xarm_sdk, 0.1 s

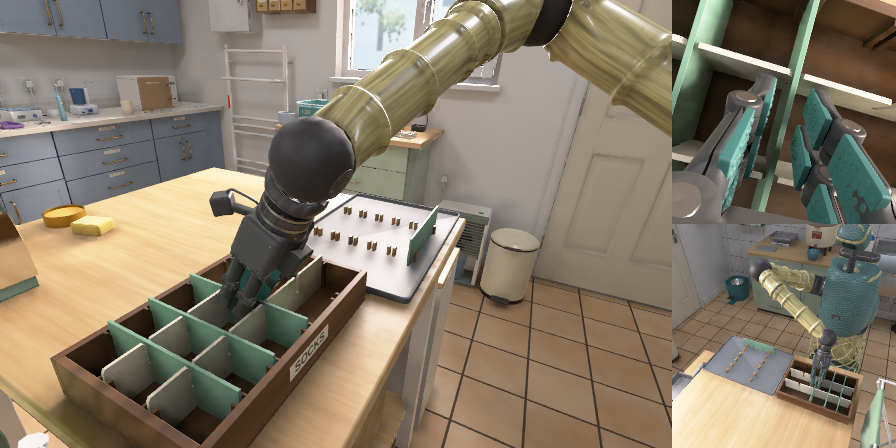R 730 95 930, 47 5 -88, 11 -99 0, 24. Camera 401 371 1226, 50 -76 -41, -83 -56 3
arm.set_servo_cartesian([730.4, 94.6, 929.8, 179.9, -28.0, 6.2])
arm.set_gripper_position(182)

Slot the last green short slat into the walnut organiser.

arm.set_servo_cartesian([730.6, 94.3, 939.6, 179.8, -28.0, 6.2])
